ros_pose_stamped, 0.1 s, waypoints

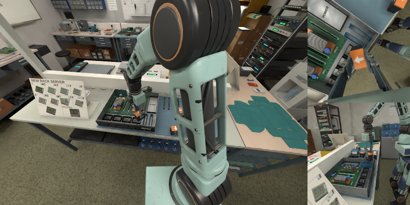R 409 220 163, -1 -1 -100, -77 -64 1, 37. Base. Head -1 47. Camera 0 134 698, 68 -1 -73, -2 -100 0
pose: {position: {x: 0.4089, y: 0.2201, z: 0.1632}, orientation: {x: 0.904, y: -0.427, z: -0.001, w: 0.007}}
gripper: {position: 0.0368}
base: {forward: 0.0000, left: 0.0000, turn_left: 0.000}
head: {pan: -0.018, tilt: 0.820}

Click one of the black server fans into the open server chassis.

pose: {position: {x: 0.4259, y: 0.2906, z: 0.1626}, orientation: {x: 0.848, y: -0.529, z: 0.000, w: 0.002}}
gripper: {position: 0.0263}
base: {forward: 0.0001, left: 0.0003, turn_left: 0.000}
head: {pan: -0.014, tilt: 0.825}
